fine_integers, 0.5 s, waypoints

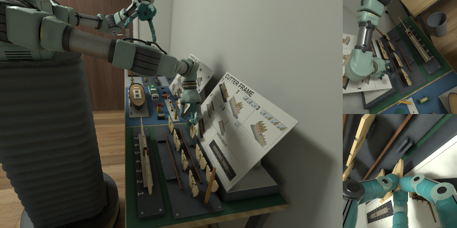R 611 -276 917, -3 -42 -91, 100 -8 0, 0, tips 0 -10 146, 4 4 145, -6 4 145. L 478 30 1272, -23 -83 -50, -96 28 -3, 142, tips 0 82 147, 71 -41 147, -71 -41 147. Base. Camera 249 -878 1367, 34 79 -51, 93 -36 7
61090,-27574,91664,20634,19062,-4527,0,0,-955,14577,438,447,14473,-593,446,14451,47825,3000,127219,13037,-17718,7819,14210,0,8200,14657,7110,-4104,14652,-7109,-4104,14653,0,0,0

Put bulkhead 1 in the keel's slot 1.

52202,-34139,97491,14829,23279,-3306,3430,0,1801,12723,-2468,-1452,11569,2511,-1453,11548,47764,2929,127240,13053,-17732,7810,14210,0,8202,14656,7110,-4105,14652,-7110,-4105,14652,0,4,-1
